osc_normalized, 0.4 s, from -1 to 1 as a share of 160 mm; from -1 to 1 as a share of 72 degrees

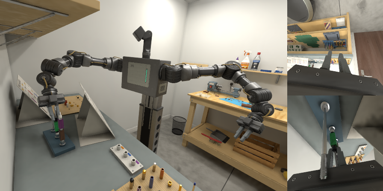R 677 -87 1003, 7 52 -85, -99 13 0, 13. L 94 702 975, 59 -32 -74, 54 84 7, 22. Base. Camera 917 616 1341, -79 -55 -28, -59 80 9

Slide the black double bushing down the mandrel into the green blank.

[0.001, 0.001, -0.017, 0.000, 0.000, 0.007, 0.58, 0.000, 0.000, 0.000, 0.000, 0.000, 0.000, 0.59, 0.000, 0.000, 0.000]
